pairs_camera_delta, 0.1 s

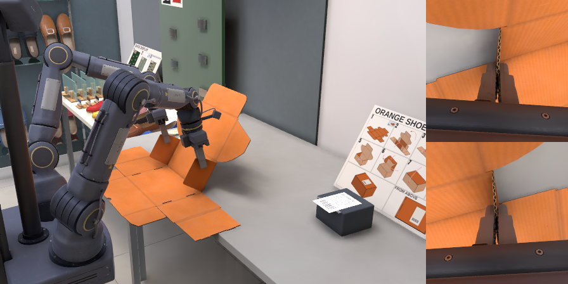R -34 70 1542, 23 91 35, 38 25 -89, 3. L -170 -10 1748, 28 93 23, 21 17 -96, 3. Base. Camera 738, -1 -93 -37

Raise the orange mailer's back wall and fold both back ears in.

R: position x=+12 y=+4 z=-9 rotation rx=+5.8 ry=-15.9 rz=+1.8 grip=+3 | L: position x=+4 y=+0 z=+3 rotation rx=-1.5 ry=-0.9 rz=+2.4 grip=+3 | base forward=+0 left=+0 turn_left=+0.0
